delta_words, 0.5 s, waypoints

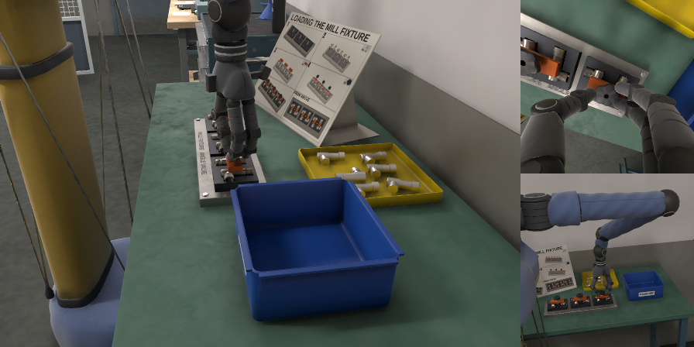R -53 366 793, 0 100 0, 49 0 -87, 30, tips 0 -31 176, 15 22 178, -15 22 178. Base. Camera 456, 0 47 88, 100 0 0

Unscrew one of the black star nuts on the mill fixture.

R right 0 cw 24 open 15t500496500i500510500m500511500 B500500500
